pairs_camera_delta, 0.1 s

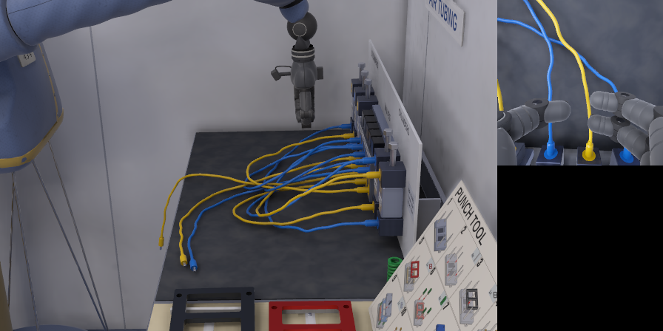R 153 -113 2030, 7 91 40, 3 -40 92, 21, tips 0 -23 159, 15 21 160, -15 20 160. Base. Camera 821, -3 -92 -40

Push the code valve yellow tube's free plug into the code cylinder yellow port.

position x=-51 y=+4 z=-19 rotation rx=+0.4 ry=+2.9 rz=+1.9 grip=+1 thumb thumb_x=+0 thumb_y=+0 thumb_z=+0 index index_x=+0 index_y=+0 index_z=+0 middle middle_x=+0 middle_y=+0 middle_z=+0 | base forward=+0 left=+0 turn_left=+0.0
